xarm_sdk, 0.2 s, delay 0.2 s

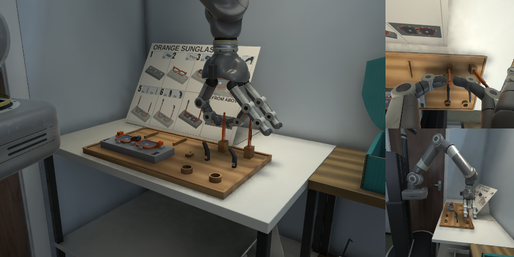R 488 -296 84, 0 -2 -100, -29 -96 2, 13, tips 0 -19 158, 30 125 157, 0 17 160, -30 125 157. Camera -272 -459 305, 91 29 -29, 31 -95 1
arm.set_servo_cartesian([488.4, -295.8, 83.7, 179.0, -0.1, -17.1])
arm.set_gripper_position(70)
arm.move_thumb(0.0, -19.2, 157.8)
arm.move_index(30.3, 125.0, 156.5)
arm.move_middle(0.0, 16.6, 160.2)
arm.move_ring(-30.3, 124.8, 156.9)

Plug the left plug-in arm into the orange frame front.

arm.set_servo_cartesian([488.3, -295.9, 83.8, 179.0, -0.2, -17.1])
arm.set_gripper_position(0)
arm.move_thumb(0.0, -12.7, 157.8)
arm.move_index(30.3, 125.2, 156.4)
arm.move_middle(0.0, 8.8, 160.3)
arm.move_ring(-30.3, 124.9, 156.4)
